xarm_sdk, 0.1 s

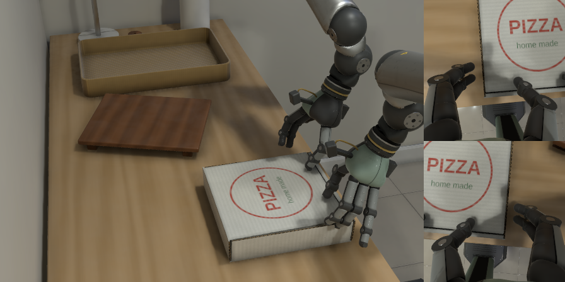R 428 -94 78, 44 6 -90, 15 -99 1, 70, tips 0 -45 145, 23 43 146, 0 43 147, -23 102 129. L 429 98 80, 43 -6 -90, -15 -99 -1, 70, tips 0 45 145, 23 -43 147, 0 -43 147, -23 -103 129. Base. Camera 840 849 791, -18 -81 -56, -97 22 -1
right.set_servo_cartesian([427.8, -94.2, 78.3, 179.3, -26.1, 8.9])
right.set_gripper_position(471)
right.move_thumb(0.0, -45.1, 145.2)
right.move_index(23.0, 42.7, 146.5)
right.move_middle(0.0, 42.5, 146.7)
right.move_ring(-23.0, 102.4, 129.1)
left.set_servo_cartesian([428.9, 97.6, 80.1, -179.3, -25.7, -9.0])
left.set_gripper_position(472)
left.move_thumb(0.0, 45.0, 145.2)
left.move_index(23.0, -43.3, 147.0)
left.move_middle(0.0, -42.8, 146.8)
left.move_ring(-23.0, -102.6, 129.1)
base.move(0.0, 0.0, 0.0)

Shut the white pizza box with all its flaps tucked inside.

right.set_servo_cartesian([427.8, -95.1, 74.5, 178.3, -25.7, 9.4])
right.set_gripper_position(468)
right.move_thumb(0.0, -44.1, 144.3)
right.move_index(23.0, 42.4, 146.4)
right.move_middle(0.0, 42.9, 146.7)
right.move_ring(-23.0, 102.7, 128.7)
left.set_servo_cartesian([429.1, 98.3, 76.2, -178.2, -25.7, -9.0])
left.set_gripper_position(474)
left.move_thumb(0.0, 44.2, 145.5)
left.move_index(23.0, -43.0, 147.0)
left.move_middle(0.0, -43.1, 146.8)
left.move_ring(-23.0, -102.4, 129.5)
